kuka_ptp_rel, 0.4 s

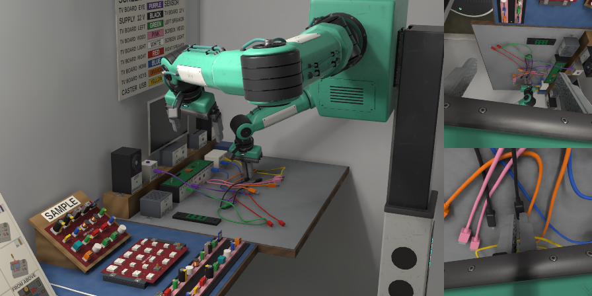R joints 27 50 -59 88 37 -82 133, 490 -434 28, -2 -34 -94, 100 -7 0, 6. L joints 59 91 -66 134 108 -63 -60, 376 306 389, 3 -51 -86, 99 -10 10, 110. Torso joints 849. Base. Camera -226 1705 803, 34 -89 -29, -93 -36 1

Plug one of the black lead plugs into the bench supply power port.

R: PTP_REL {A1 -1.16, A2 0.89, A3 0.07, A4 1.84, A5 -0.33, A6 -0.07, A7 1.09}
R: GRIP(7.7)
